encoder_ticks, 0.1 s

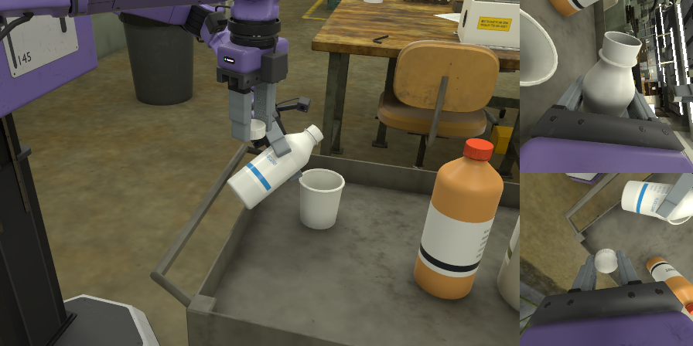R joints 111 29 75 76 73 110 -147, 579 -149 1092, 0 0 -100, 41 91 -1, 38. L joints 67 44 88 96 27 1 106, 602 22 949, 56 -78 -29, -22 -47 85, 72. Torso joints 789. Camera 753 -760 1377, -22 84 -50, 96 27 2
3306,2382,2904,2918,2875,3300,380,38,2805,2552,3048,3140,2355,2058,3259,72,789

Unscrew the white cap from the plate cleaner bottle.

3306,2384,2904,2920,2875,3300,382,29,2803,2556,3047,3138,2368,2046,3271,61,789
